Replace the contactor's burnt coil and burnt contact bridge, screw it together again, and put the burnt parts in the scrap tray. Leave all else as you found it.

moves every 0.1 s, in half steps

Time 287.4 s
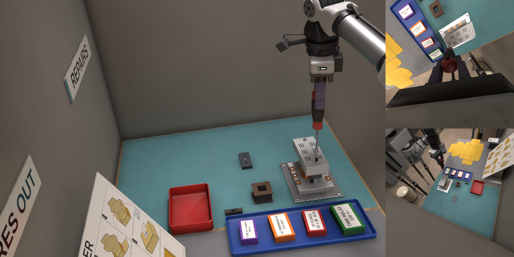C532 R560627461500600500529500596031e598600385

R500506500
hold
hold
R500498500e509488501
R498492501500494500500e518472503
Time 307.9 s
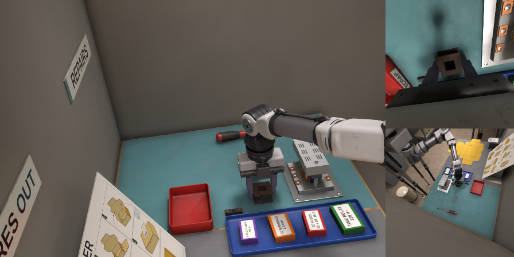C532 R524692461500600500600500506050e581611394

R495436497
R467416490
R437420480e490474520
R403452473e469492533
R382486467e453516543
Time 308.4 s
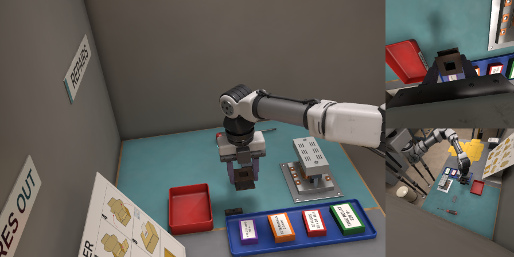C532 R510676456501600500600499506050e579606398

R370508462e443534550
R372514462e443538556
R384512466e444536562
R402512471499502503500e451532562
R426508478e461522555
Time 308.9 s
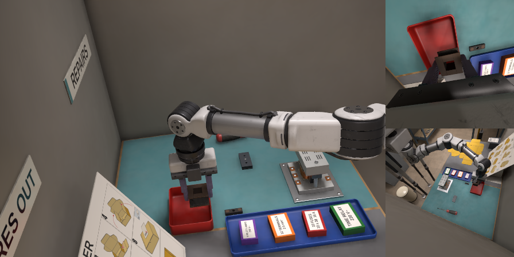C532 R481678448501600501600499505050e565615412

R448506483
R472502492
R491502497
hold
hold
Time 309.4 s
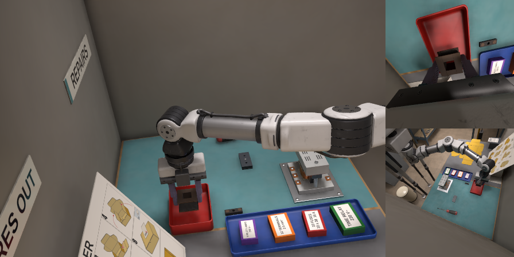C532 R476679446500600500600500505050e561617418

R501512497
R503528497
R503538497
R501538497
R499532498
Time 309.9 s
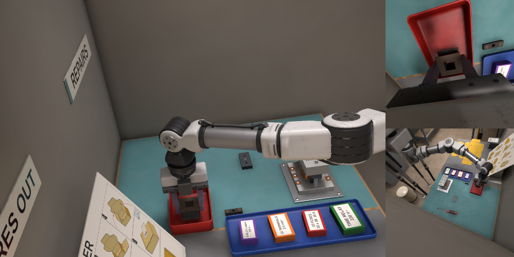C532 R476687446500600500600500505050e561621417

R500524500
R500512500
hold
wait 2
R500500500
R500504500
